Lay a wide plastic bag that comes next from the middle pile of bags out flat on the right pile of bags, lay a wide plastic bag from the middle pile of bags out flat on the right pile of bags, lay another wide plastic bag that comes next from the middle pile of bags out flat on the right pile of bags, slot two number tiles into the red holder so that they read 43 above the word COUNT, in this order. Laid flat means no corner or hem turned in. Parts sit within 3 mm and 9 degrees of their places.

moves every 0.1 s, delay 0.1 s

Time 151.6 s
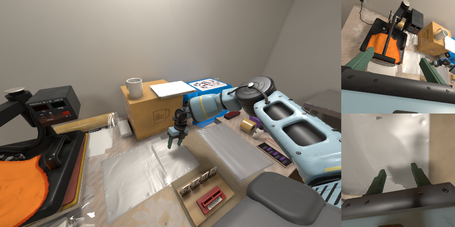C533 R503630368478597487583525550060e565537331 L377497240480564574587477544110e378519149 E471534

R528503527
R520508518
R513515509
R505513503
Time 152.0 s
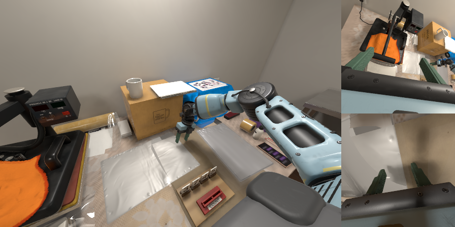C533 R514633377479597487583525550060e566542331 L377497240479564574587477544110e377518149 E471534

R501507501e501507500
R499502500
hold
hold
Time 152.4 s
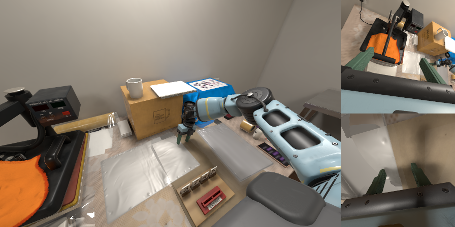C533 R514635377479597487583525550060e566544331 L377497240480564574587477544110e377518149 E471534

R491500495
R483500490500500501500
R486497492496500507500
R495495497492500513500
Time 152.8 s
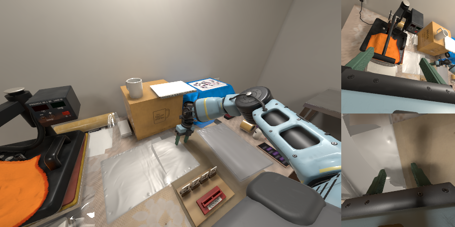C533 R510635375477596487583526550060e566544331 L377497240479564574587477544110e378518149 E471534

R501494500490500516500
R501493500490500517500
R500493500490500517500
R500494500490500516500
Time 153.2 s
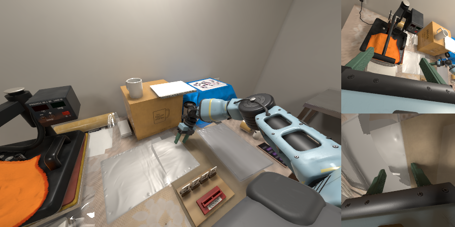C533 R509632374455585473573552544060e571552330 L377497240479564574587477544110e377518149 E471534

R501494500490501515500
R501494500491501514500
R501495500492500513500e475503501
R500495501495500510500e477502501
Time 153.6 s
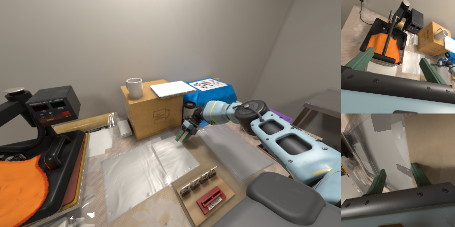C533 R510630374438569463560572535060e564555331 L377497240479564574587477544110e377518149 E471534

R499494502498501505460
R500497500499501502460
R500499499499500501460
R500501500499500501461
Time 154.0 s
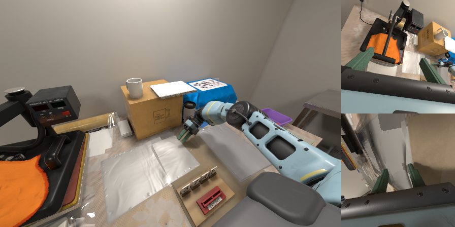C533 R510628375433563461554577533032e562556331 L377497241479564574587477544110e377519149 E471534

R500501500
hold
hold
hold
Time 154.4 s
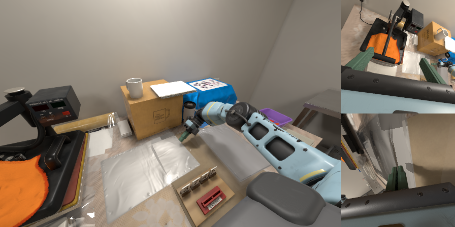C533 R510629375433562460554578532003e562556331 L377497241479564574587477544110e377518149 E471534

hold
hold
R500494500501500499500
R499486500502500497500
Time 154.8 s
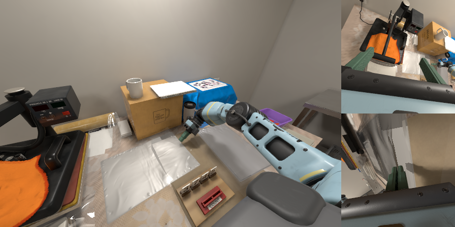C533 R510628374433563461554578532003e562555331 L377497241480564574587477544110e377518149 E471534

R499475500503500495500
R499466499504500493500
R498457499506500490500e515451497
R498452498507500488500e518452493
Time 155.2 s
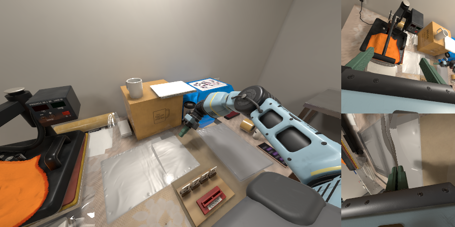C533 R510614374440572465562569537003e567537331 L377497240479564574587477544110e378518149 E471534

R496450498508499487500e514457491
R495450498508499487500e509462490
R495451497507500487500e508469490
R495446498506500489500e506473490
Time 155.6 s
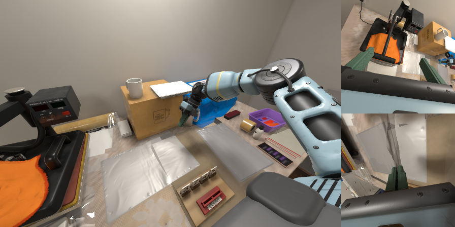C533 R508592373455586475574551544003e573520326 L377497241480564574587477544110e378518149 E471534

R496448497505500490500e502477491
R498449496504501492500e502479491
R500447496503502494500e503479490
R502446495503503495500e504482491
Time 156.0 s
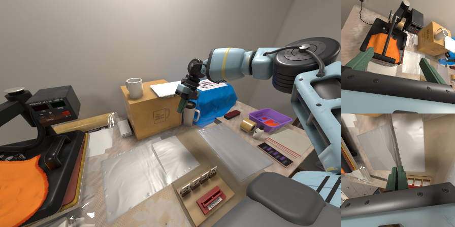C533 R507569371466592481580539546003e574510322 L377497240480564574587477544110e378518149 E471534

R505447495502504496500e504482490
R508449494501505496500
R511450491501506497500
R515451488501507498500
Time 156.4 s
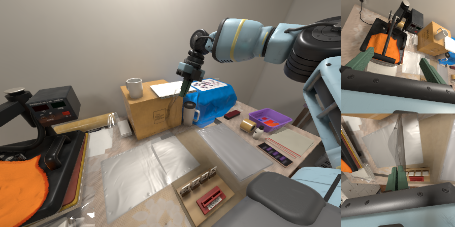C533 R510546368470594486585533540003e576501317 L377497241479564574587477544110e377519149 E471534

R520453486500509499500
R524455486500511500500
R525460488500512500500
R525466491500513500500
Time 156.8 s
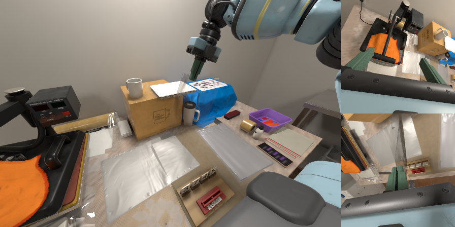C533 R520526362468594492591533527003e584493308 L377497241480564574587477544110e377519149 E471534

R525476496500514500500
R526483500499516500500e517499489
R526490504499518500500e517502491
R527494507500518500500
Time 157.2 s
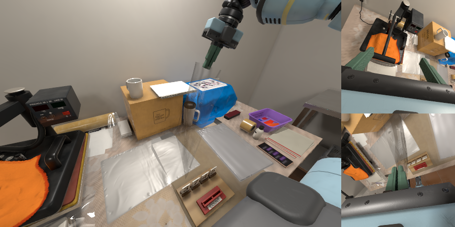C533 R531518362467594499594533504003e591492303 L377497240480564574587477544110e377518149 E471534

R527496508500518500500
R527496508500519500500
R527496509501519500500
R526496510501519500500
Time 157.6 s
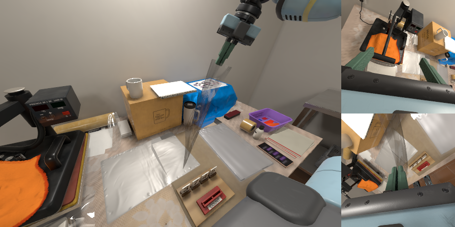C533 R543516365467594509591534478003e598492298 L377497240480564574587477544110e377518149 E471534

R525497512500519501500
R523498514500519501500
R523498516501519500500
R522498516501519500500
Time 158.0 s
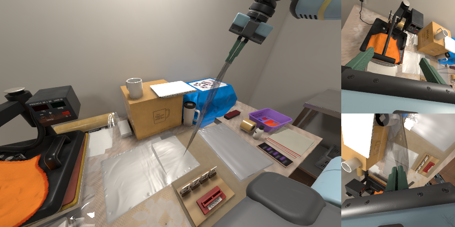C533 R554515371470593518581535453003e601492296 L377497240480564574587477544110e377518149 E471534

R522498516501519500500
R522498517501519501500
R521498520501518501500
R520499524501519501500
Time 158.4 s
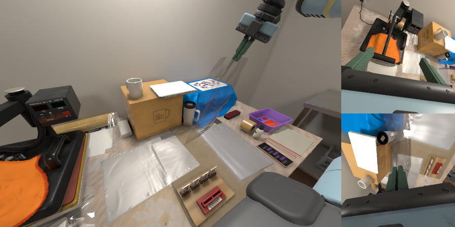C533 R563514379475593527564537433003e600491296 L377497240479564574587477544110e377518149 E471534

R517499529502519501500
R514500533503518500500
R510501536503516500500
R506502537503514501500
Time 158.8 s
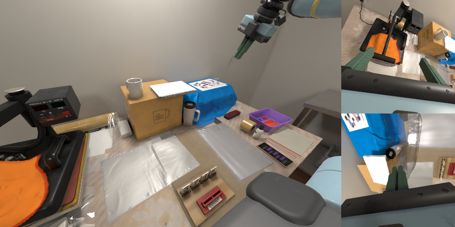C533 R570514392482592536544540419003e592491302 L377497240479564574587477544110e377518149 E471534

R502505534503510501500
R499509528503507501500
R498512520502504501500
R498514512501502501500
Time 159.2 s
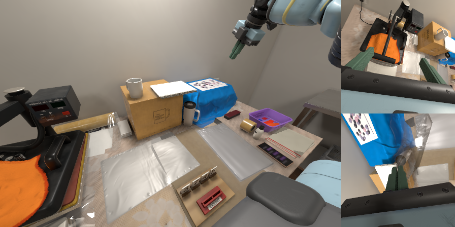C533 R570518404485590541533543416003e583496310 L377497240479564574587477544110e378518149 E471534

R500516503
R503518494
R507517482e535498480
R511516472501500500500e545500473
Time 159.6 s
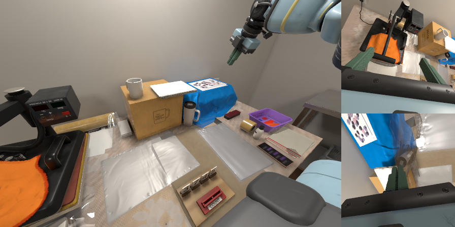C533 R571525402485590541533544416003e592496306 L377497240480564574587477544110e378518149 E471534

R514516464501500501500e549503466
R515518458501500501500e546504462
R515519456e543508461
R515519456501499501500e541515463
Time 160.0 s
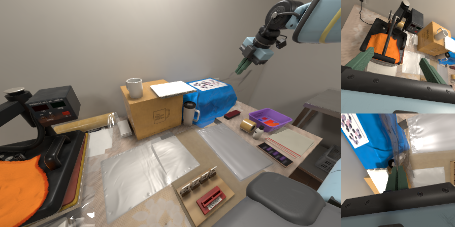C533 R578532386484589544532547417003e612498290 L377497240480564574587477544110e377518149 E471534

R515519459e539523467
R514521463501500500500e534528472
R512522466501500500500e527524472
R512525467501499500500e522518468
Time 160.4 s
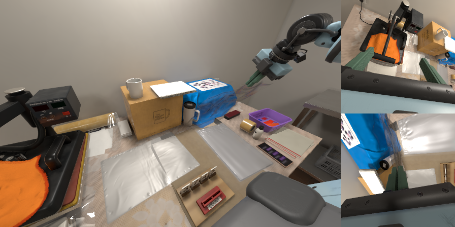C533 R584542369483587546531549419003e627509276 L377497241480564574587477544110e377519149 E471534

R513528466501500501500e517510463
R513533466501500501500
R514538466501500501500
R513541468501500501500
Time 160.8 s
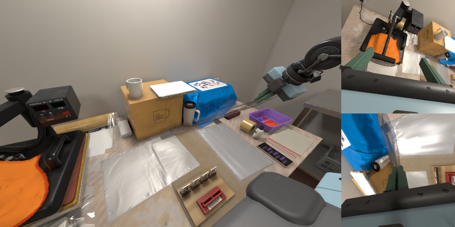C533 R589556355482586548531552420003e633512259 L377497240480564574587477544110e377519149 E471534

R512541470501500500500
R511542472502500500500
R510542475503500501500e502504473
R509542476504500502500e502506475
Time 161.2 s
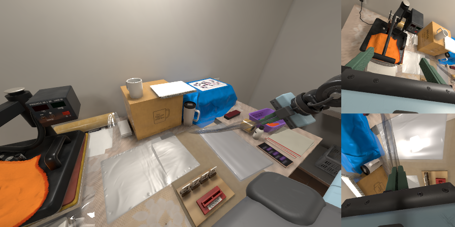C533 R594574343481584552530555422003e634512246 L377497240480564574587477544110e378518149 E471534

R509542476505500502500
R509540478506500502500
R509538479506500503500
R508538480506500503500e503515485
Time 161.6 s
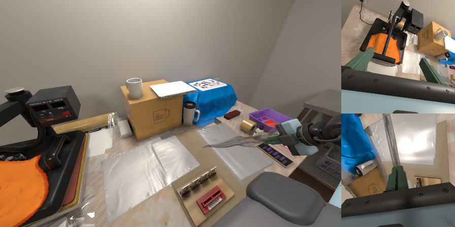C533 R598592333478578559528563427003e634514237 L377497240480564574587477544110e378518149 E471534

R507538482507500503500
R507537484507501503500
R507535485507501503500
R506534486508500503500
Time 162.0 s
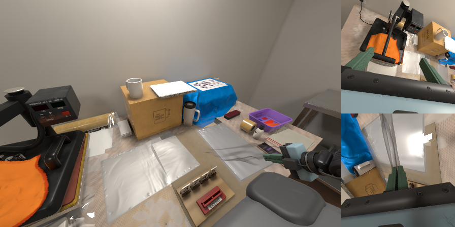C533 R601608326475570567525572435003e636528228 L377497240480564574587477544110e377518149 E471534

R505533488508500503500
R503531491508500503500
R502529494508500503500
R501524496506500502500
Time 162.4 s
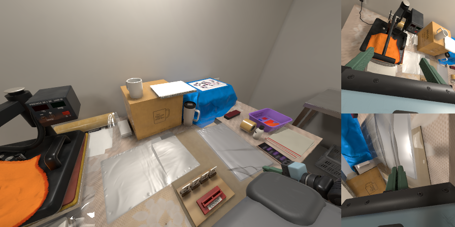C533 R602622322472559575521581445003e635546219 L377497240480564574587477544110e377518149 E471534

R501519498505500502500
R500512500503500501500
R500507502502500500500
hold
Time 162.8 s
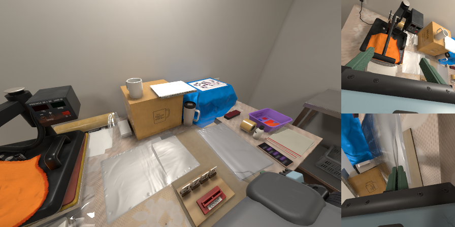C533 R602628322471555578520584449003e635553218 L377497240480564574587477544110e378518149 E471534

R500501500
hold
hold
hold
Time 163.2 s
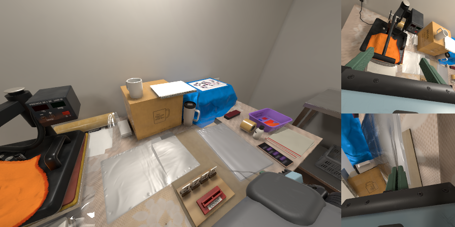C533 R602628322471555578520584449003e634553218 L377497240479564574587477544110e378518149 E471534

hold
hold
hold
hold
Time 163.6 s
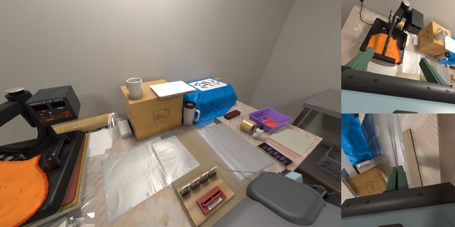C533 R602628322471555578520584449003e634553218 L377497240479564574587477544110e378518149 E471534

R500500500500500501520
hold
R500500500500500500500
hold
hold
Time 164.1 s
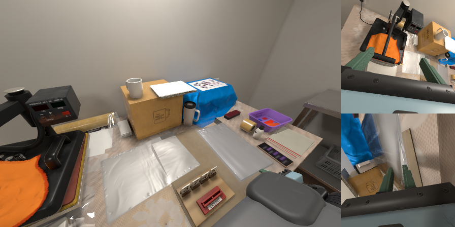C533 R602628322470554578520584449023e635553218 L377497240479564574587477544110e378518149 E471534

R501500498
R503500493
R505497487
R507492483499500500500
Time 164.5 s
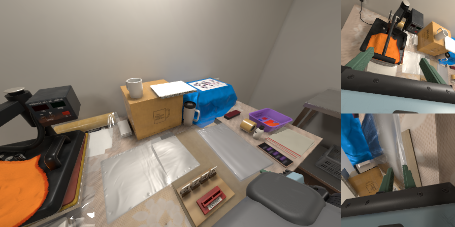C533 R603628320470554578520584449023e634550217 L377497240479564574587477544110e377518149 E471534

R506483485497500499500
R504473491495500498500
R501471496495500498500
R499476500496500498500
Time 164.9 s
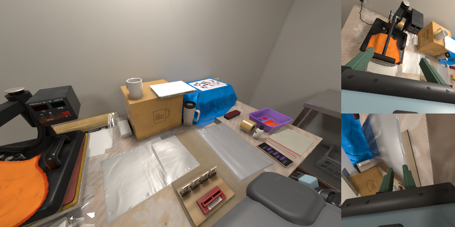C533 R605619314472559576521581445023e634533217 L377497240479564574587477544110e378518149 E471534

R499485501
R500494500499500500500
R500499500
hold
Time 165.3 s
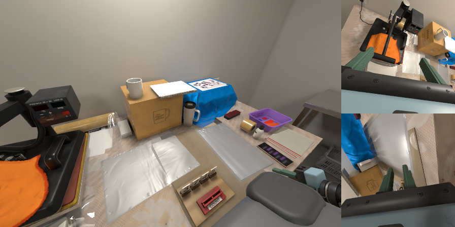C533 R605614314472562574522579442023e633528218 L377497240479564574587477544110e378518149 E471534

hold
R499500500501498500500
R497500501502496499500
R493499501503493498500e502499505
